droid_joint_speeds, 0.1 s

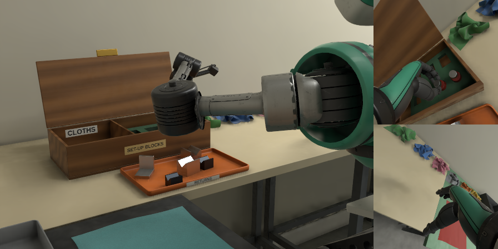R joints 34 120 -24 132 89 -43 39, 435 -347 135, 0 0 -100, 100 0 0, 96, tips 15 -12 123, 21 106 124, 4 106 125, -13 107 122, -28 104 102. L joints 89 49 -73 89 58 -70 43, 650 229 87, 0 0 -100, -100 -3 0, 14, tips 14 -32 124, 23 -62 125, 5 -60 125, -10 -43 56, -22 -42 51. Torso joints 200. Base. Camera -450 814 434, 84 -48 -27, -50 -87 -1

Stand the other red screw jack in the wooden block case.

[0.00, 0.00, 0.00, 0.00, 0.00, 0.00, 0.00, 0.00, 0.000, 0.000, 0.000, 0.000, 0.000, 0.000, 0.000, 0.000, 0.000, 0.000, 0.000, 0.000, 0.000, 0.000, 0.000, 0.00, 0.00, 0.00, 0.00, 0.00, 0.00, 0.00, 0.84, -0.005, 0.012, 0.002, -0.003, -0.009, 0.001, -0.001, -0.010, 0.002, 0.000, 0.000, 0.000, 0.000, 0.000, 0.000, 0.000, 0.000, 0.000, 0.00]
